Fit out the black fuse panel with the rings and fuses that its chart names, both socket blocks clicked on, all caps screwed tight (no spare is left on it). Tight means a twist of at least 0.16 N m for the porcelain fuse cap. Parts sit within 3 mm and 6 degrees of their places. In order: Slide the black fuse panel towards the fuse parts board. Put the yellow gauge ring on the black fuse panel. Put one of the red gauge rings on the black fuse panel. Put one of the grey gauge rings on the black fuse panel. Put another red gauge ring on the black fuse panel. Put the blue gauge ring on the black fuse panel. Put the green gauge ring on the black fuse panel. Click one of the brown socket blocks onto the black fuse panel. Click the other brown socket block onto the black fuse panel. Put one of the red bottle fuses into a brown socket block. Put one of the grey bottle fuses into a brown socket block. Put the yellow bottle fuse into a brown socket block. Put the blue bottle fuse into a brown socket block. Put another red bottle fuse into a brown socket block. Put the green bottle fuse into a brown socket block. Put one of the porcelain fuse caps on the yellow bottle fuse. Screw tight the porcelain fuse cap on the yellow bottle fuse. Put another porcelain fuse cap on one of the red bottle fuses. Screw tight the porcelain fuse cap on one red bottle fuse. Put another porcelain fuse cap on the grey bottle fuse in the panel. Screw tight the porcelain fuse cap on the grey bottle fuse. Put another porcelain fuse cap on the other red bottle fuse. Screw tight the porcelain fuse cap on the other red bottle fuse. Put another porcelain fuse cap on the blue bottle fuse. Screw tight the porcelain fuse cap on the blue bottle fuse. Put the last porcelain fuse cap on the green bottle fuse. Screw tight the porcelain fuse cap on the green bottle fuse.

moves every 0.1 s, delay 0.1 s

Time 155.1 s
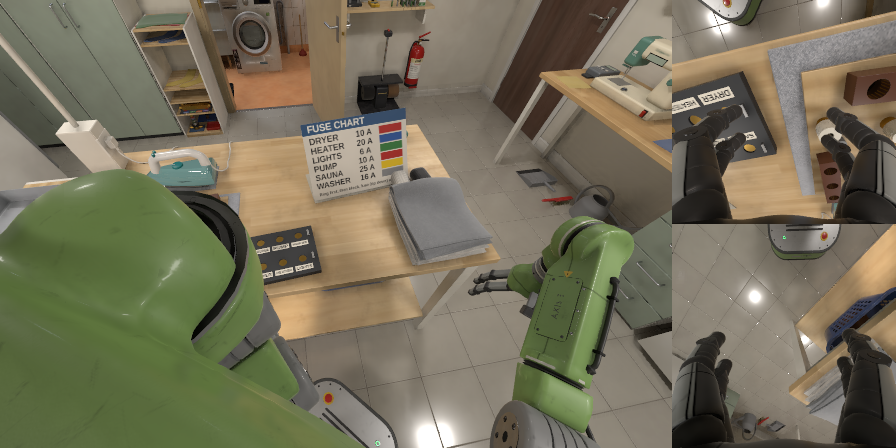C553 R601649307500600500419500559126t518426647i518574647m482574647r482426647e566606241 L416669342501599512400500506094t518556647i518445647m482445647r482555647e462634279 E537553

L469503454492507501500
L474505461493506501500
L481507470494504501500
L490505483
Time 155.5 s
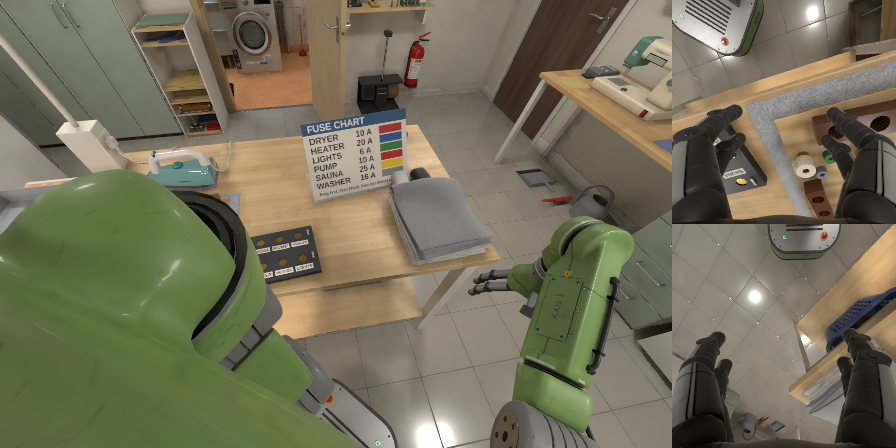C553 R601649307500600500419500559126t518426647i518574647m482574647r482426647e566606241 L405670325501600502401500516094t518556647i518445647m482445647r482555647e462630277 E537553

L496502493
hold
hold
hold
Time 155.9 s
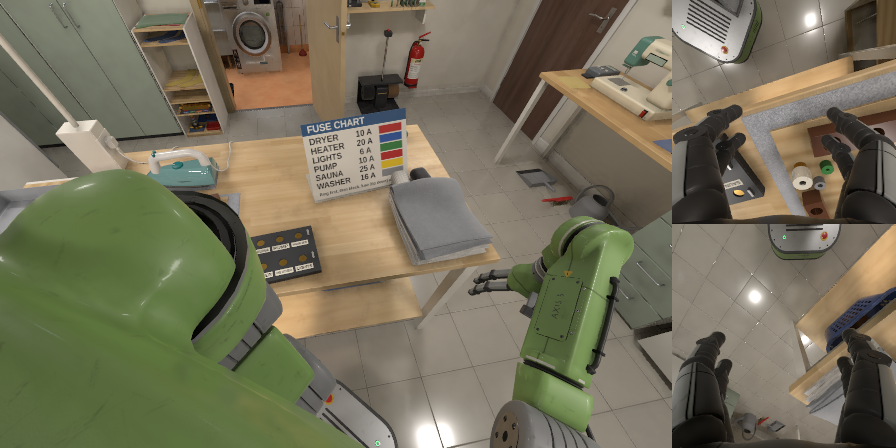C553 R601649307500600500419500559126t518426647i518574647m482574647r482426647e566606241 L403672322500600500401500517094t518556647i518445647m482445647r482555647e461630276 E537553

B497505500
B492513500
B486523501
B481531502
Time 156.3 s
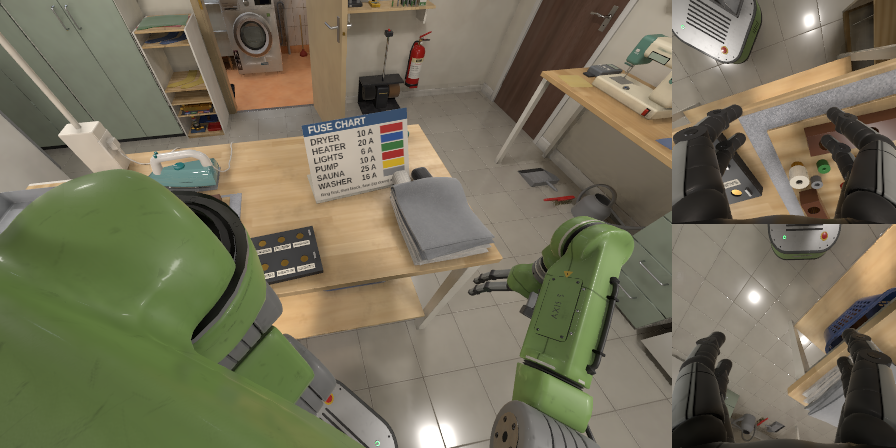C553 R600650307500600500419500559126t518426647i518574647m482574647r482426647e564606241 L402671322500600500401500517094t518555647i518445647m482445647r482555647e460630277 E537553

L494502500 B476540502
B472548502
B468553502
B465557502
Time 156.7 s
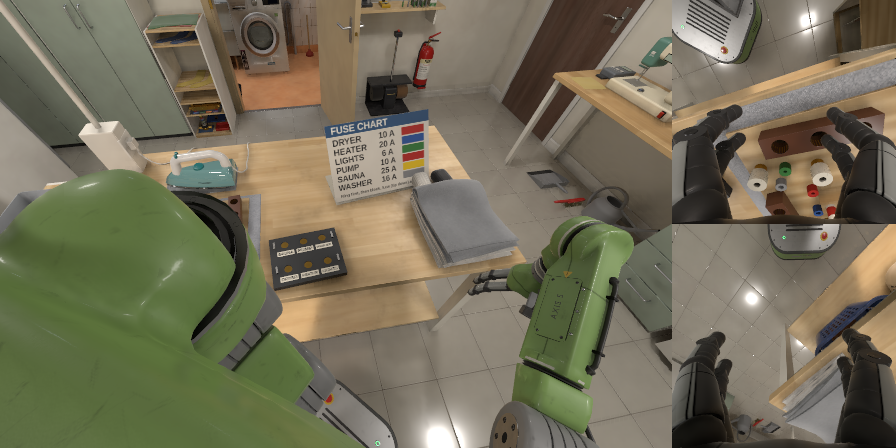C553 R601649307500600500419500559126t518426647i518574647m482574647r482426647e568606241 L403671322500600500401500517094t518556647i518445647m482445647r482555647e464630276 E537553

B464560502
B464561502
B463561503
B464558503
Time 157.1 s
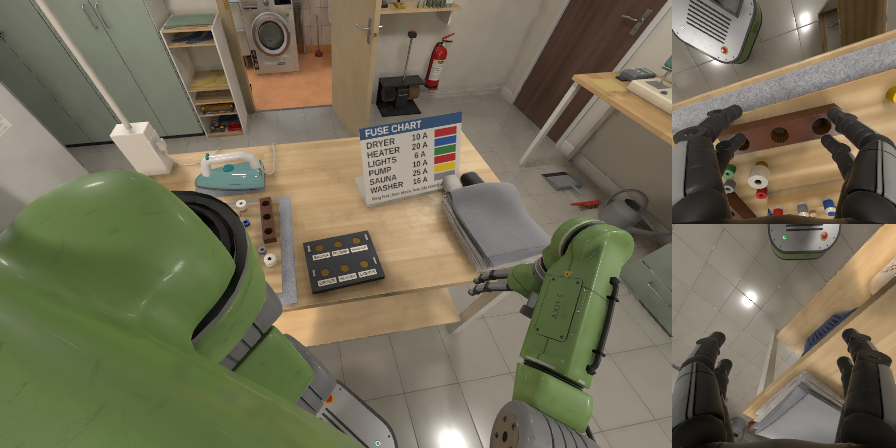C553 R601649307500600500419500559126t518426647i518574647m482574647r482426647e569606241 L403672322500600500401500517094t518556647i518445647m482445647r482555647e465630276 E537553

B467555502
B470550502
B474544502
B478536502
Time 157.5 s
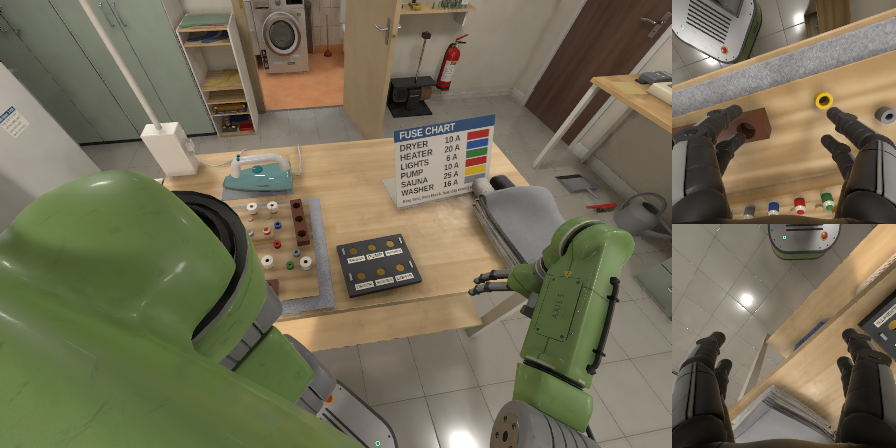C553 R602649307501600500419501559126t518426647i518574647m482574647r482426647e570606241 L404672322501600500401501517094t518556647i518445647m482445647r482555647e466630276 E537553

B483528501
B489518500
B495509500
hold
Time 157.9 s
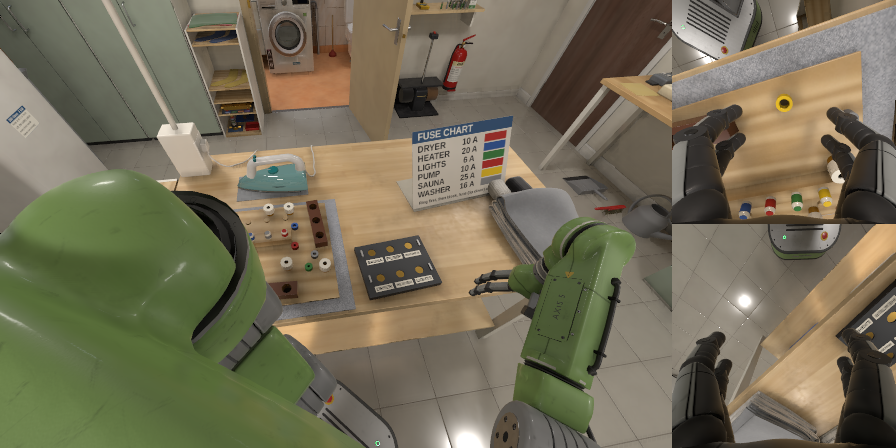C553 R602649307501600500419501559126t518426647i518574647m482574647r482426647e568606241 L405672322501600500401501517094t518556647i518445647m482445647r482555647e464630276 E537553

hold
hold
hold
hold
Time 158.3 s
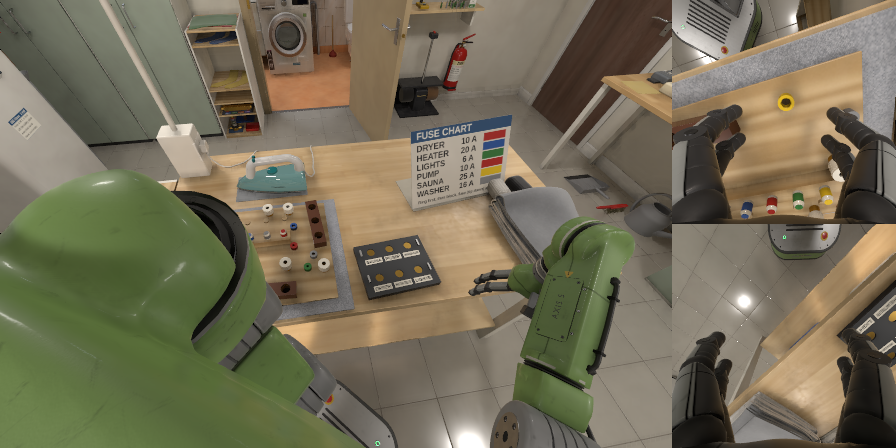C553 R601650307500600500419500559126t518426647i518574647m482574647r482426647e565606241 L403671322500600500401500517094t518556647i518445647m482445647r482555647e461630276 E537553

hold
hold
hold
hold
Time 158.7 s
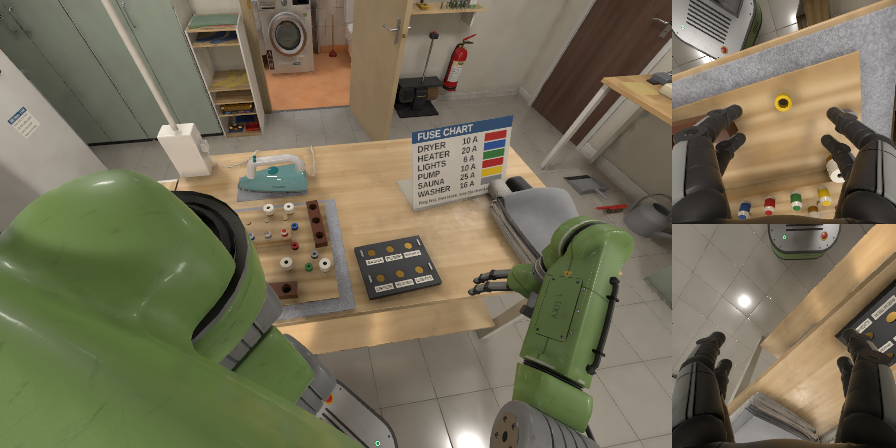C553 R601649307500600500419500559126t518426647i518574647m482574647r482426647e566606241 L404672322500600500401500517094t518556647i518445647m482445647r482555647e462630276 E537553

L503506499500506500500t500495500i500503500m500505500r500496500
L504515500500511500500t500490500i500509500m500510500r500490500
L503521500500510500500t500489500i500511500m500512500r500488500
L501521500501506501500t500492500i500511500m500512500r500488500
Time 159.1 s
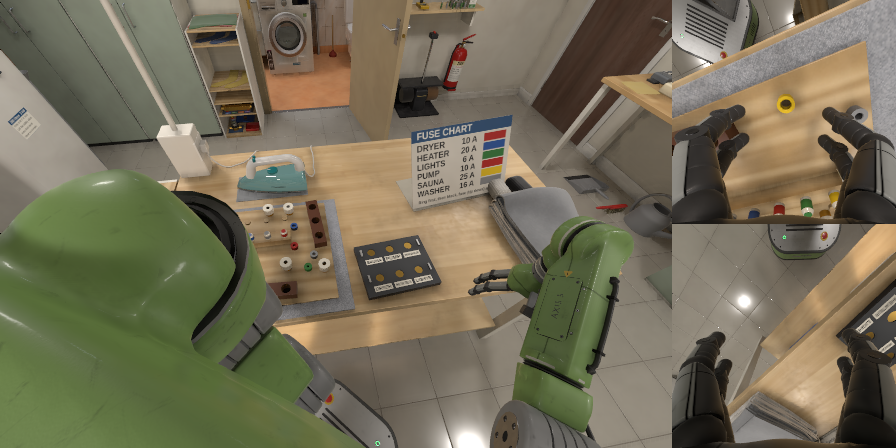C553 R601649307500600500419500559126t518426647i518574647m482574647r482426647e565606241 L404676323500600500403500526082t518548647i518451647m482452647r482548647e462631276 E537553

L500517499501503500500t500495500i500511500m500512500r500488500
L500511499t500496500i500512500m500512500r500488500
L500506498t500495500i500512500m500512500r500488500
Lt500491500i500510500m500505500r500495500
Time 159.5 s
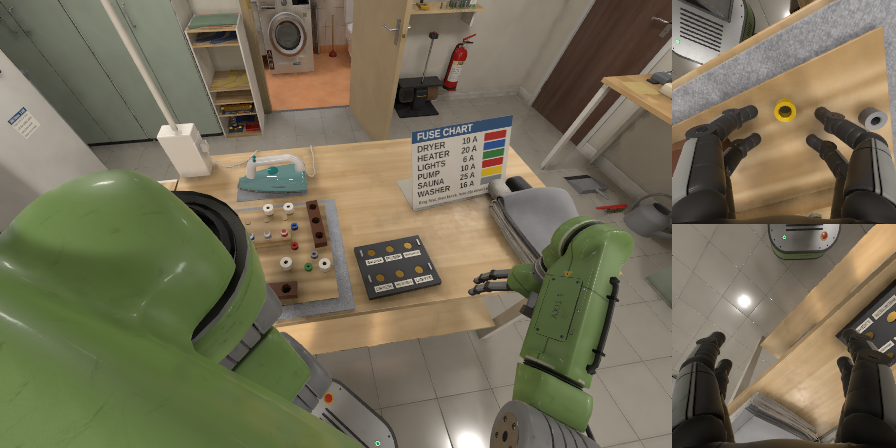C553 R601649307500600500419500559126t518426647i518574647m482574647r482426647e566606241 L404682323500600500405500530061t518541647i518464647m482466647r482534647e463634275 E537553

Lt500488500i500506500m500505500r500495500
L500499499t500497499i500505499m500505499r500495499
Lt500488497i500521494m500521494r500478494
Lt500495500i500504500m500504500r500496500
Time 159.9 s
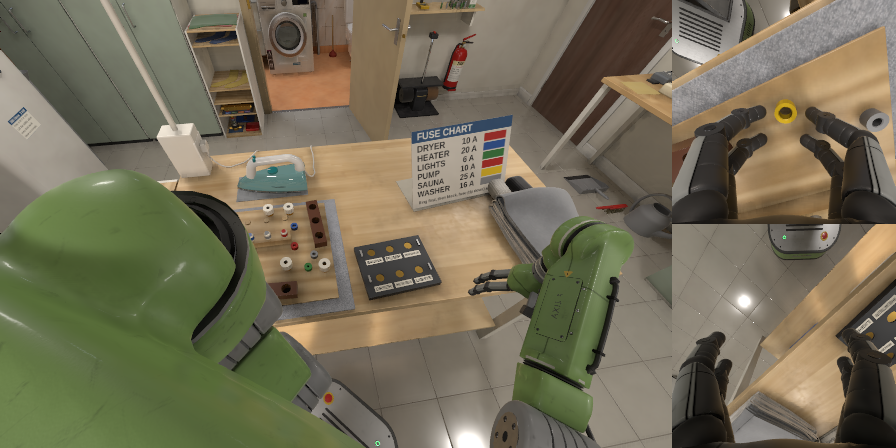C553 R601649307500600500419500559126t518426647i518574647m482574647r482426647e566606241 L404682323500600500405500530042t518531646i518474646m482474646r482526646e463634275 E537553

Lt500491501i500503501m500504501r500498501
Lt500491501i500500502r500500502
Lt500494500m500503501r500497501
Lt500495500i500504500m500503500r500496500
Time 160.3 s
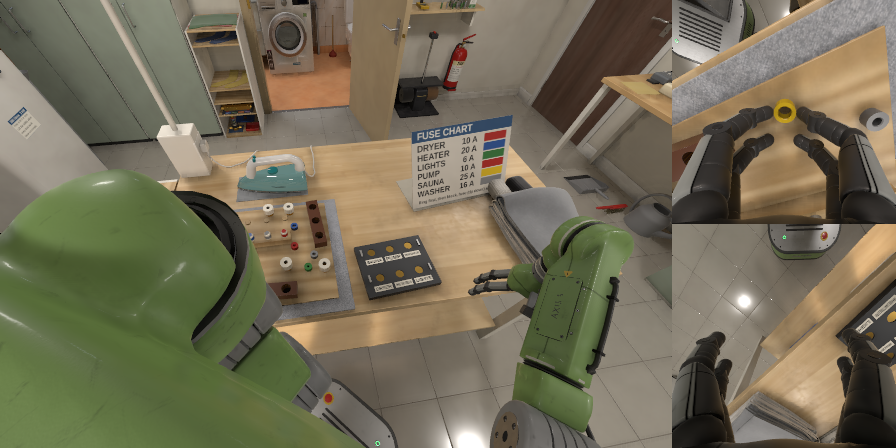C553 R601649307500600500419500559126t518426647i518574647m482574647r482426647e566606241 L404682323500600500405500530023t518519647i518481646m482481646r482519646e463634275 E537553

Lt500496498i500507497m500506498r500495498
Lt500491497i500513495m500511496r500489496
Lt500489495i500517493m500513494r500487494
L501498499t500489496m500509496r500490496
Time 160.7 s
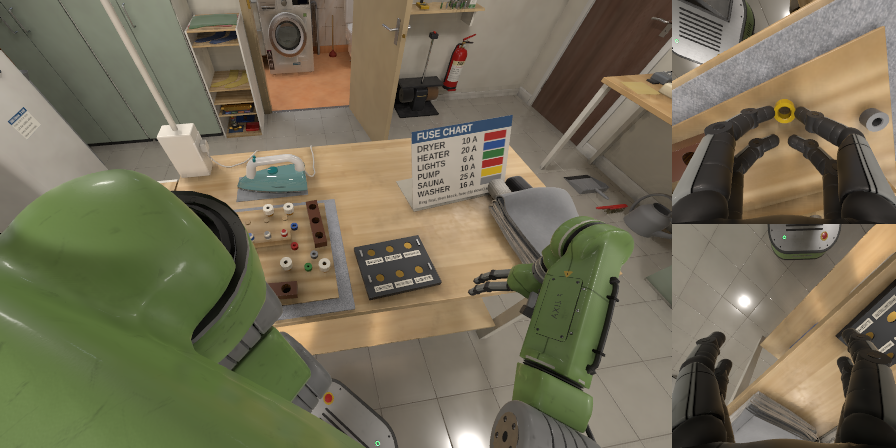C553 R601649307500600500419500559126t518426647i518574647m482574647r482426647e566606241 L404682323500600500405500530020t518518646i518482646m482490644r482510644e463634275 E537553

L504489500t500488496i500517494m500506498r500494498
L510479502500501500500
L525474508500502501500
L540476514500502500500
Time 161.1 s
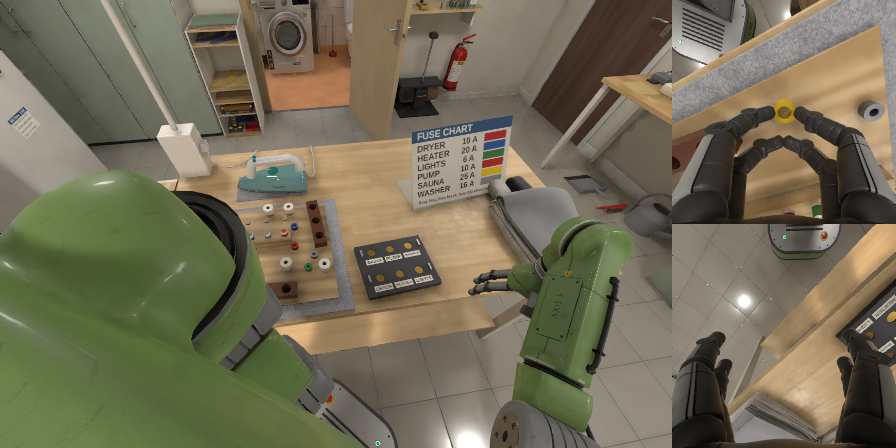C553 R601649307500600500419500559126t518426647i518574647m482574647r482426647e566606241 L407677324500600500405500530019t518518646i518483646m482494642r482506642e464633275 E537553

L550482518500502500500
L552488520500503499500
L553492522500504499500e507495493
Re500500500 L552494523500503499500e503494496
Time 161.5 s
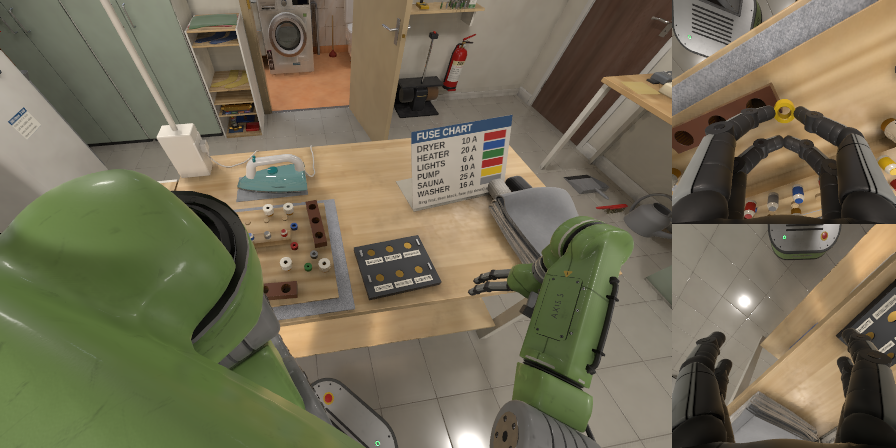C553 R601650307500600500419500559126t518426647i518574647m482574647r482426647e565606241 L427670332499600500406499534019t518518646i518483646m482494642r482506642e468631272 E537553

L553497522500503499500
L554499520500503499500
L555498518501504499500
L556498516501504499500
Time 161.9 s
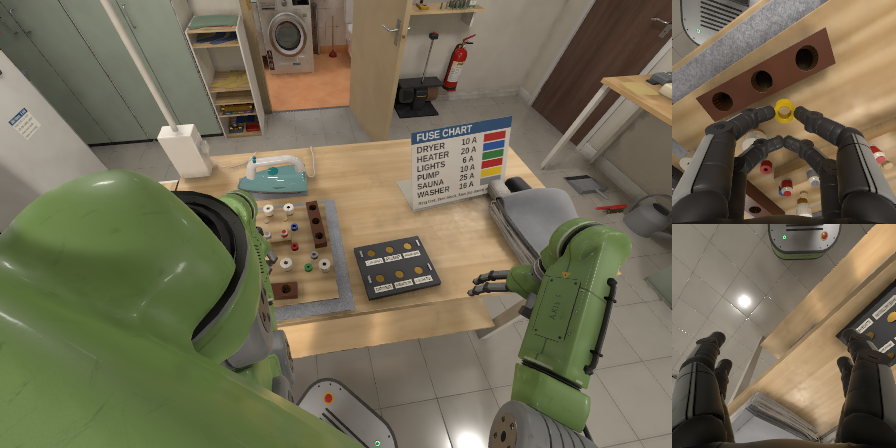C553 R601650307500600500419500559126t518426647i518574647m482574647r482426647e565607241 L449670341499600499408499538019t518518646i518483646m482494642r482506642e470630270 E537553

L556499514500503498500
L556500513500503498500
L557500513500503499500
L557500513501504499500
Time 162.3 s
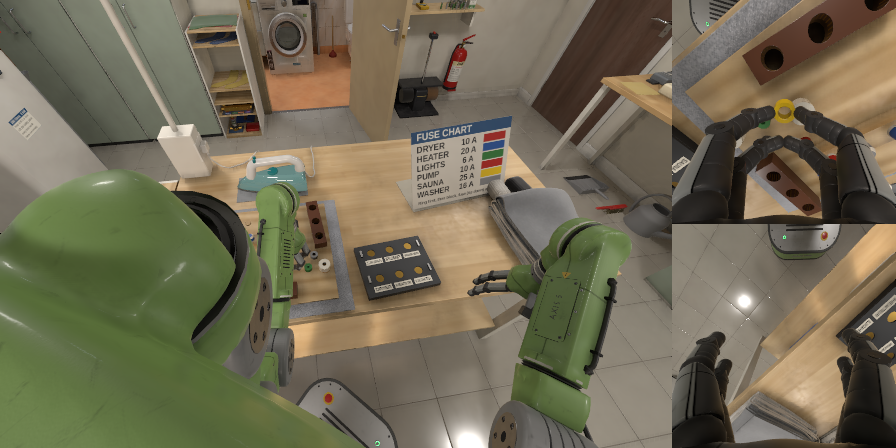C553 R601650307500600500419500559126t518426647i518574647m482574647r482426647e565607241 L471670347499600500410499543019t518518646i518483646m482494642r482506642e470631274 E537553

L556500514501504499500
L556499515500503498500
L555500516500503499500
L555501517500503499500
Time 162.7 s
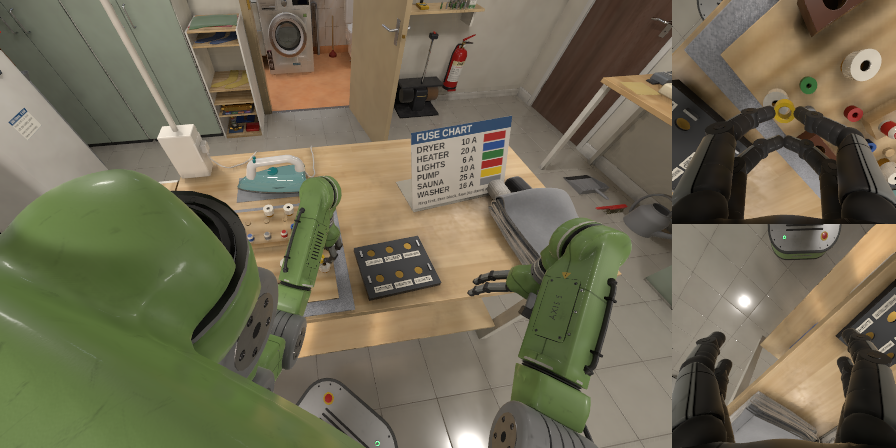C553 R601650307500600500419500559126t518426647i518574647m482574647r482426647e565607241 L494670354499600500412499547019t518518646i518483646m482494642r482506642e473632283 E537553

L555502517501503499500
L555502517501503498500
L554504517501503499500
L553506517500503499500
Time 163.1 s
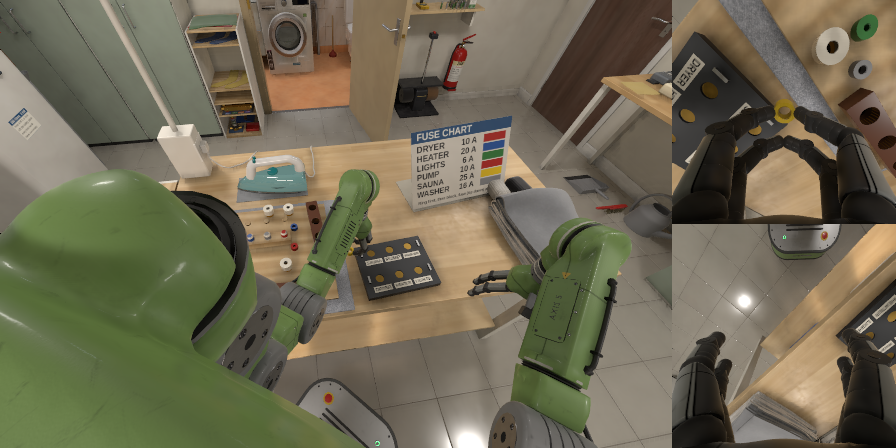C553 R601650307500600500419500559126t518426647i518574647m482574647r482426647e565607241 L516672361499600500414499551019t518518646i518483646m482494642r482506642e481632294 E537553

L543510513
L530512509501502499500
L515509504
hold
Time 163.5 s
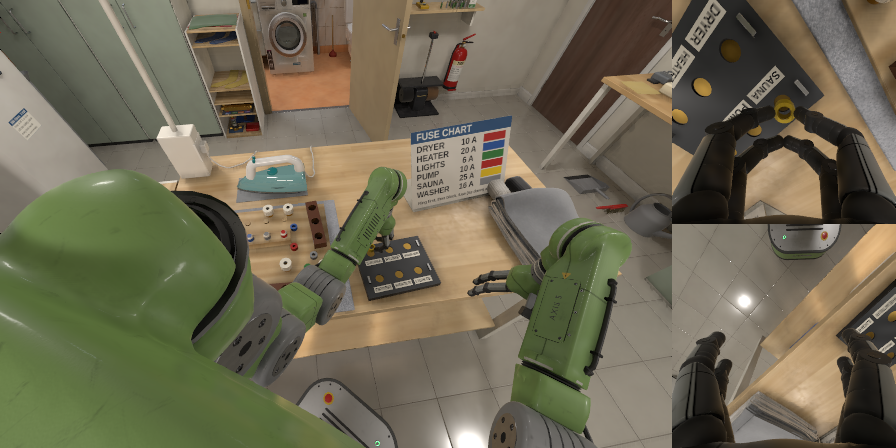C553 R601650307500600500419500559126t518426647i518574647m482574647r482426647e565607240 L532676366499600500415499553019t518518646i518483646m482494642r482506642e491631303 E537553

L500499500
hold
L499500500500500499500
L498507499
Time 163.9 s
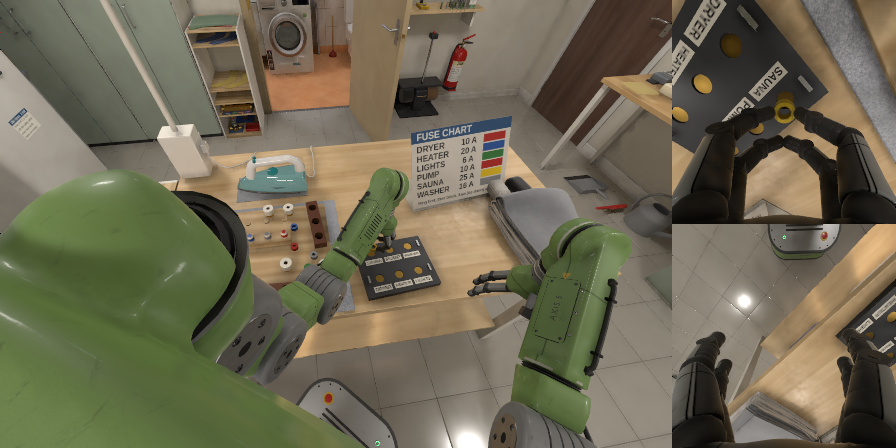C553 R601650307500600500419500559126t518426647i518574647m482574647r482426647e565607241 L533676367499600500416499553019t518518646i518483646m482494642r482506642e492631304 E537553

L497513498
L497511498
hold
hold
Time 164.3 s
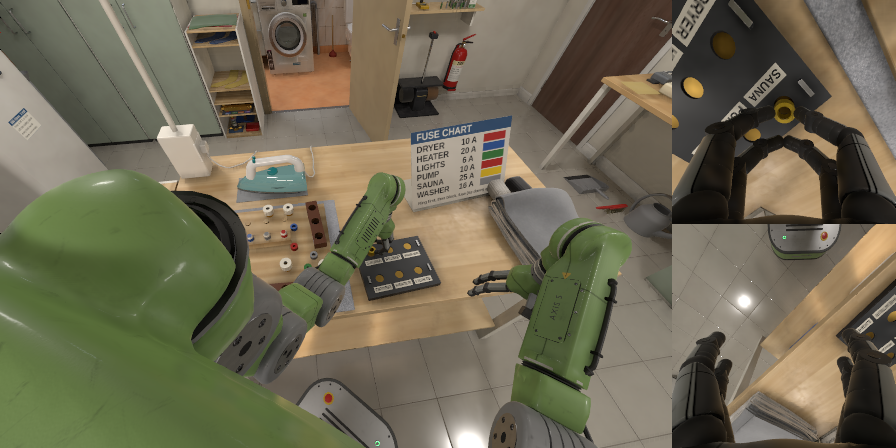C553 R601650307500600500419500559126t518426647i518574647m482574647r482426647e565607241 L532680366500600500415500553019t518518646i518483646m482494642r482506642e490632303 E537553

hold
L500500498
L500502498
L500503498
L500502499
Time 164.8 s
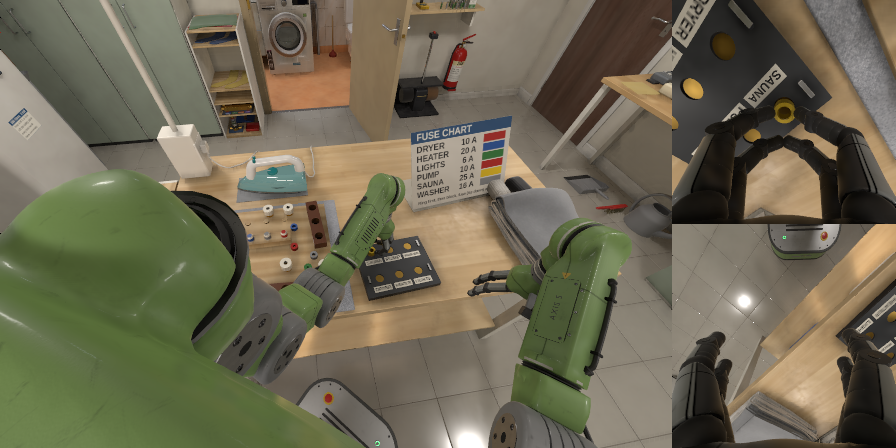C553 R601650307500600500419500559126t518426647i518574647m482574647r482426647e565607241 L532681366500600500415500553019t518518646i518483646m482494642r482506642e490633302 E537553

L500501499
L499501499
L499502499
L499502499
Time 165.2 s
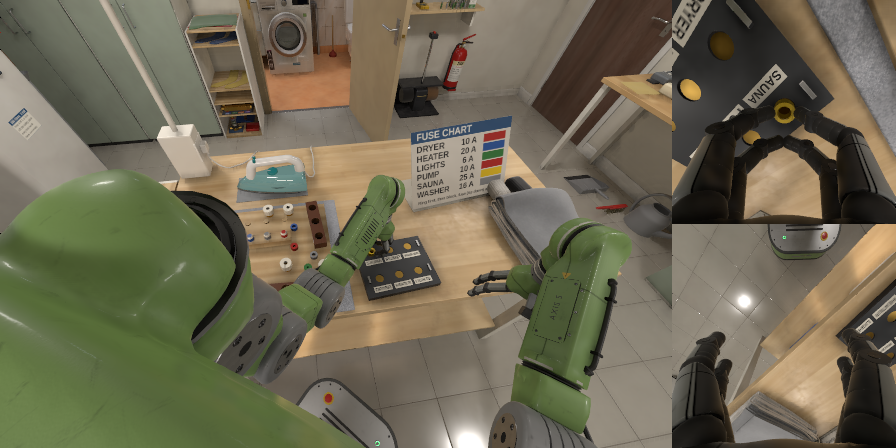C553 R601650307500600500419500559126t518426647i518574647m482574647r482426647e565607241 L532682366500600500416500554019t518518646i518483646m482494642r482506642e490633302 E537553

L500501499
hold
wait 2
L499500499t500494498i500509497m500502499r500498499
Lt500499500i500501500m500501500r500499500
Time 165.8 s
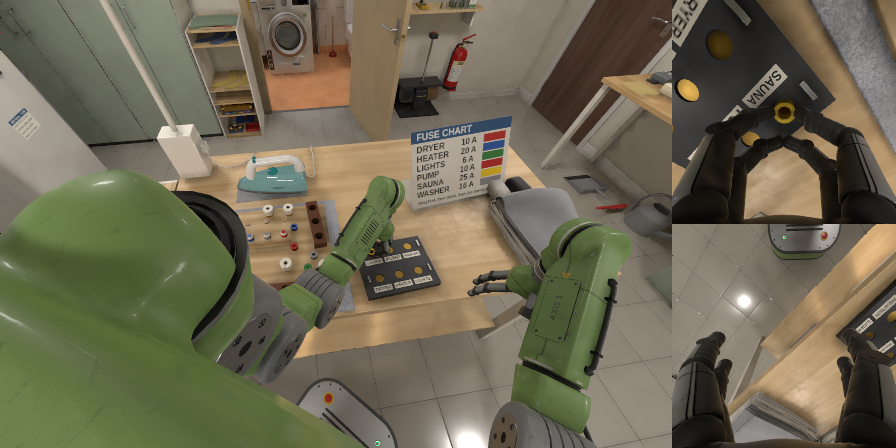C553 R601650307500600500419500559126t518426647i518574647m482574647r482426647e565607241 L532683366500600500415500553019t518518646i518483646m482494642r482506642e490633302 E537553

Lt500501500i500499500m500499500r500501500
Lt500502500i500499500m500498500r500502500
Lt500503500i500498500m500498500r500502500
Lt500503500i500498500m500497500r500503500
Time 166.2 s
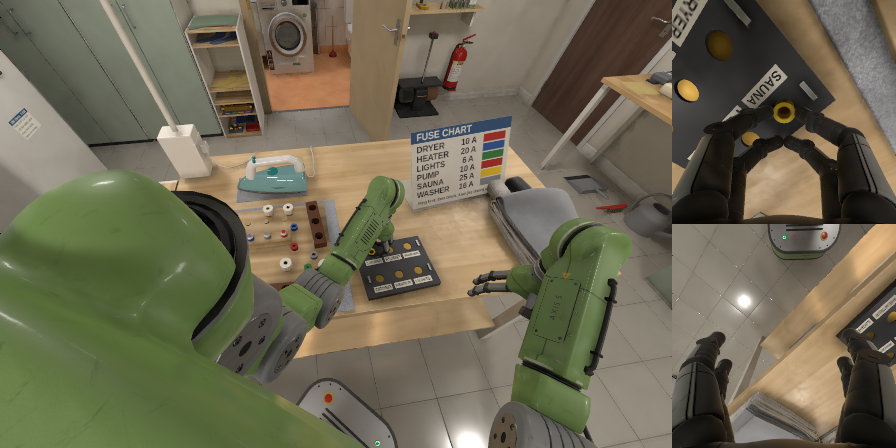C553 R601650307500600500419500559126t518426647i518574647m482574647r482426647e565607241 L532683366500600500415500553022t518519647i518481646m482492643r482508643e490633302 E537553

Lt500510500i500491500m500487502r500514502
L499498499t500517500i500483500m500479503r500521503
L499488499500501500500t500518500i500481500m500480503r500520503
L496477499501504500500t500508500i500489500m500487502
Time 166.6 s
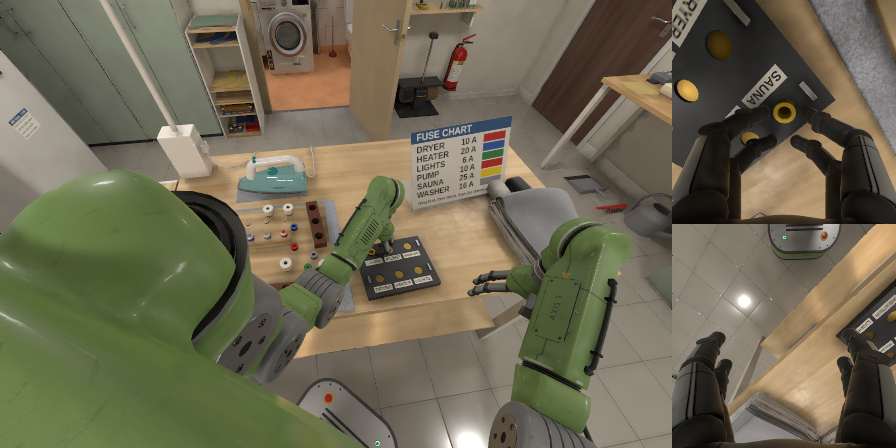C553 R601650307500600500419500559126t518426647i518574647m482574647r482426647e565607241 L532683366500600500416500553033t518526646i518476646m482485644r482516644e490633302 E537553

L483469500502513499500t500499500i500499500m500493501r500506501
L467468499502522498500t500495500i500504500
L453474500502530497500r500502500
L446483500502533497500
